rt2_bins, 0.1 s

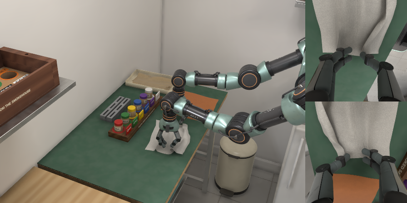R 637 -86 44, 0 4 -100, 98 18 1, 29, tips 0 -23 145, 12 21 147, -12 23 146. L 599 106 45, 1 -4 -100, -98 -18 0, 18, tips 0 18 146, 12 -17 147, -12 -17 147. Base. Camera 136 1326 1106, 34 -77 -54, -91 -42 2

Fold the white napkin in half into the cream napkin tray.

0 129 128 128 128 129 128 201 128 129 128 128 127 128 128 127 128 129 128 128 128 129 128 227 128 126 128 128 130 128 128 130 128 128 128 128
